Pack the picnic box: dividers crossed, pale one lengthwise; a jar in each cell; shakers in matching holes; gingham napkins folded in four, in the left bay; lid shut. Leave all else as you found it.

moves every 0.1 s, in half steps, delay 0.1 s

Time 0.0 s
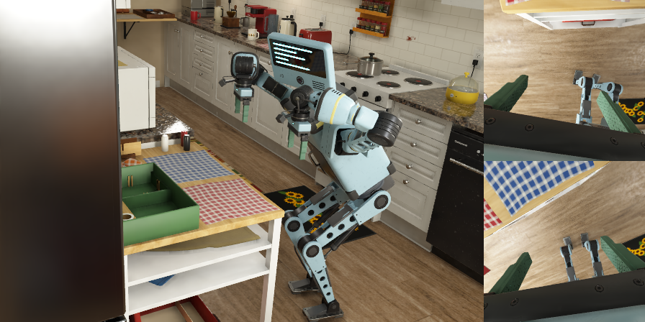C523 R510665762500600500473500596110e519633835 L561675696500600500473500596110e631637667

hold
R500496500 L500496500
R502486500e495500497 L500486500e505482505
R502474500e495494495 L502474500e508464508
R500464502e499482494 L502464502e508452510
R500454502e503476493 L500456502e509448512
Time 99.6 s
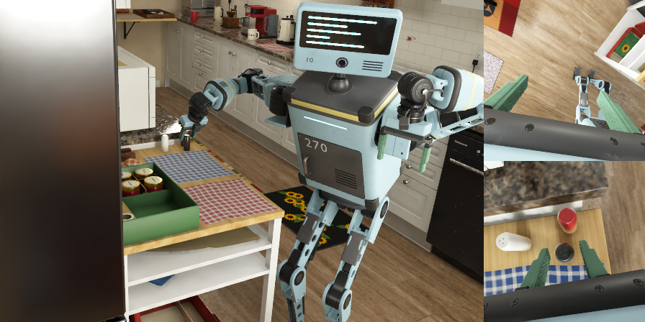C523 R451698778471587541581500558047e521637811 L618632577500600499423500563110e691586602

hold
R500500500500500500460
R500500500500500500460
R500500500500500500460
R500500500500500500470
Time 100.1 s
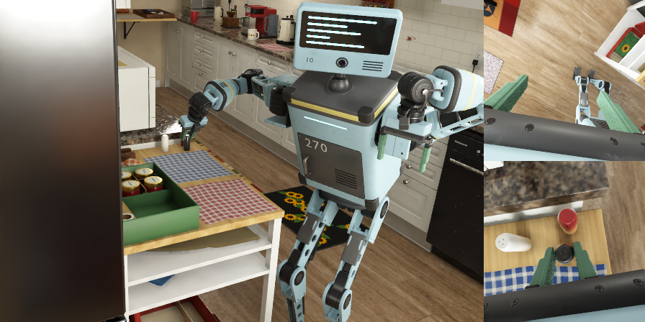C523 R451698779471587541581500558029e521638811 L618632577500600499423500563110e691586602

hold
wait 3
R502492498
R503484497
R505472495
R504458491e502500502
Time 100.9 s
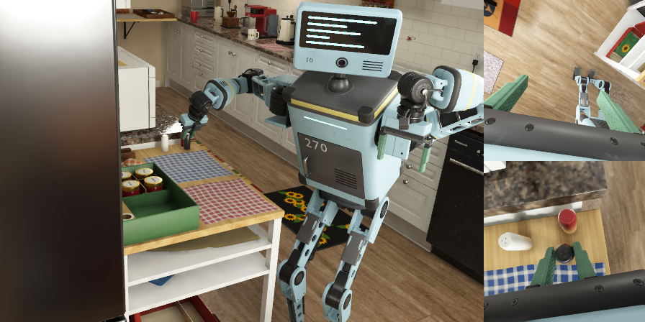C523 R452696778471587541581500558029e521637811 L618632577500600499423500563110e691586602

R505442487e495502497
R506432482e491484496
R502432465e473456490
R498442445502496500500e457444481
R491464432502484500500e454456477
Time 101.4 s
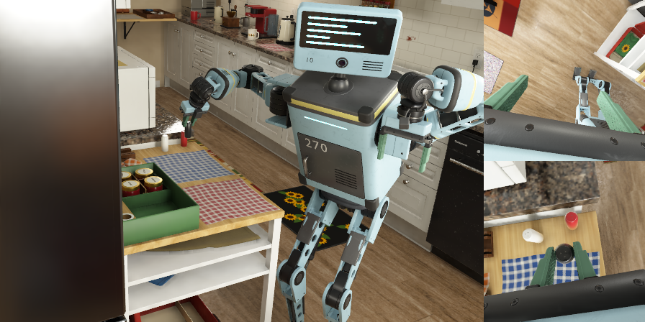C523 R453679771471587540581500558029e519633810 L618632577500600499423501563110e691586602

R487484429500474500500
R481490422498472500500
R481492412498472500500
R480494408500474500500
R479494406500474500500
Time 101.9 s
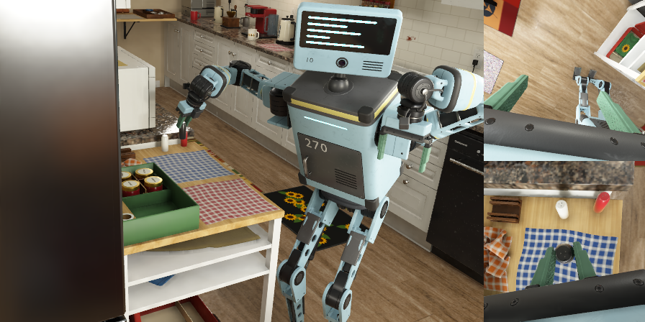C523 R449675750462587533565500576029e505628803 L618632577500600499423501563110e691586602

R479492404500474500500e431522446
R481492406500474502500
R481492406500474502500
R481494406500474500500
R481494406500474500500
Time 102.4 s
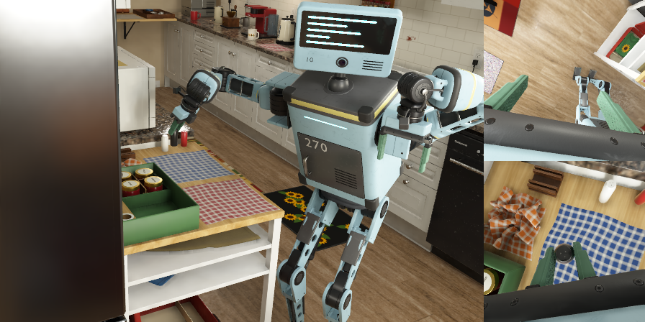C523 R443673724455586523545500589029e486632788 L618632577500600499423501563110e691586602

R479494406500474500500
R478494407498472500500
R478496407498472500500
R474498408500472502500
R470500408500470502500e472506437
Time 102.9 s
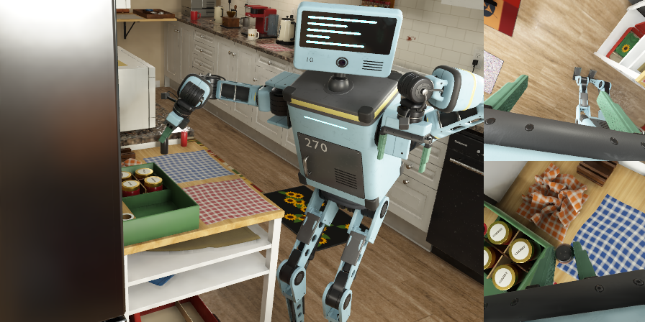C523 R437671698451587510520500598029e474636770 L618632577500600499423501563110e691586602

R468500409498468500500
R468500409498468500500
R468500409500470500500
R468502409500470500500
R468502409498468500500
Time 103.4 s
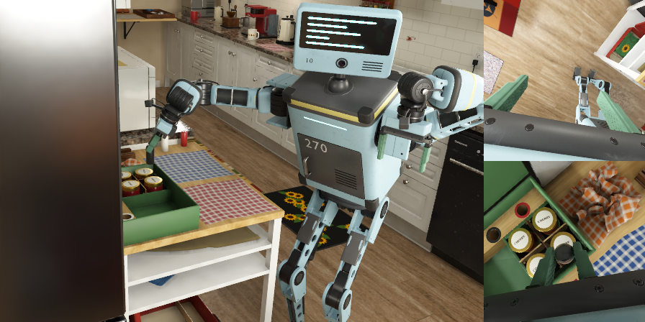C523 R427672673451587496492499600029e467638752 L618632577500600499423501563110e691586602

R468502411498468502500
R468500411498470502500
R468502409500470500500
R468502409500470500500
R469502413498468500500
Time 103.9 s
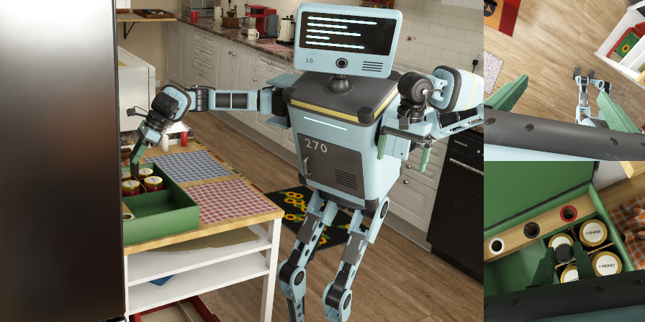C523 R418673648454587482463500593029e465640733 L618632577500600499423501563110e691586602

R474500428498468502500
R481502443498470502500
R480510445498480500500
R477520444500492500500
R482530455
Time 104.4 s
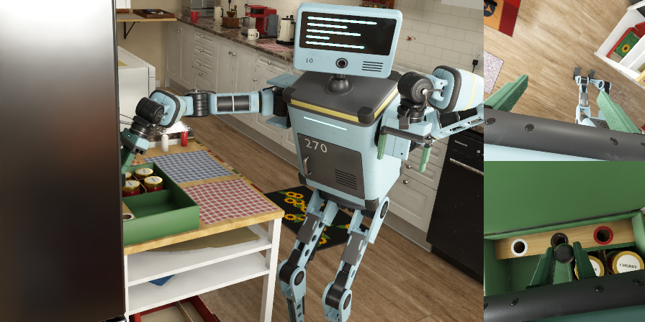C523 R412675629459587471442500581029e466640716 L618632577500600499423501563110e691586602

R488534472
R493528485
R496518493
hold
hold
